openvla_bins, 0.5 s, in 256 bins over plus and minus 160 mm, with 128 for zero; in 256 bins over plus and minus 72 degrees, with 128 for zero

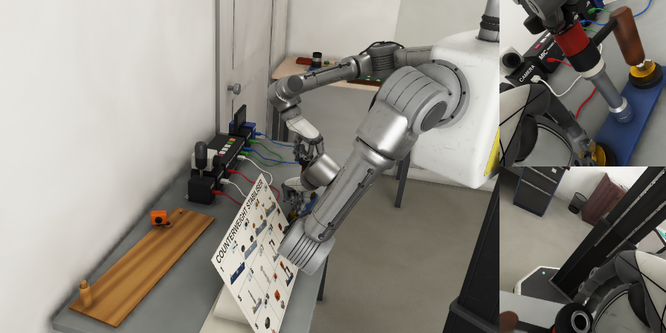R 185 -20 1497, -3 88 48, 77 33 -55, 47, tips 13 15 134, 26 79 136, 7 79 136, -11 44 71. L 150 137 1504, -2 87 48, 61 39 -68, 2, tips 16 -37 135, 20 -62 136, 7 -48 68, -11 -46 60. Base. Camera 1703, 3 -88 -48

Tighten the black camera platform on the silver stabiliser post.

127 129 129 125 216 177 69 129 144 126 127 122 127 128 122 126 128 128 124 128 128 128 128 128 128 0 128 128 128 128 128 128 128 128 128 128 128 128 128 128 128
